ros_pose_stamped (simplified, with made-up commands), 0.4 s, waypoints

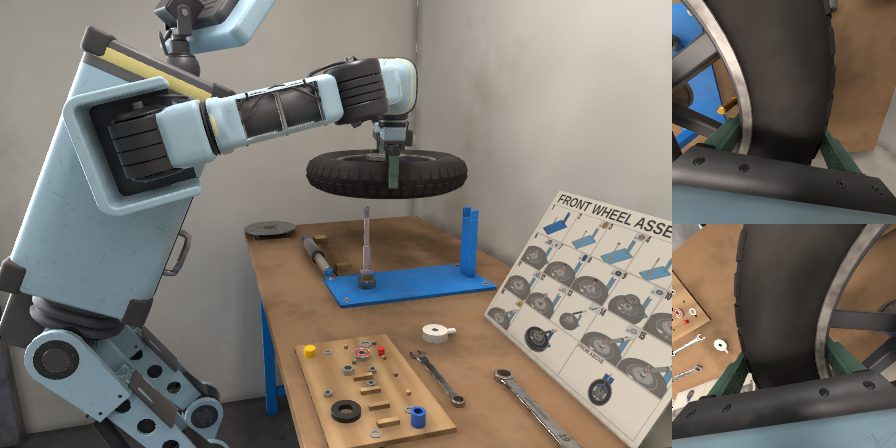R 556 8 270, -2 0 -100, 28 96 -1, 92. L 649 322 267, -2 0 -100, 28 96 0, 92. Base. Camera 137 -1042 449, 25 94 -25, 96 -27 -2
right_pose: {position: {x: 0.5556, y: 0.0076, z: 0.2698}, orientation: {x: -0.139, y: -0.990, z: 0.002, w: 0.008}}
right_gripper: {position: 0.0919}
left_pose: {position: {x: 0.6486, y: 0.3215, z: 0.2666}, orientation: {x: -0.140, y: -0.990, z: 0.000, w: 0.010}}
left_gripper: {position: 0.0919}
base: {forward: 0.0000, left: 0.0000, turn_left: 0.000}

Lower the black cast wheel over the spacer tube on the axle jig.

right_pose: {position: {x: 0.5542, y: 0.0063, z: 0.2825}, orientation: {x: -0.141, y: -0.990, z: -0.006, w: -0.001}}
right_gripper: {position: 0.0822}
left_pose: {position: {x: 0.6468, y: 0.3220, z: 0.2808}, orientation: {x: -0.142, y: -0.990, z: 0.001, w: 0.005}}
left_gripper: {position: 0.0820}
base: {forward: -0.0136, left: -0.0357, turn_left: -0.003}
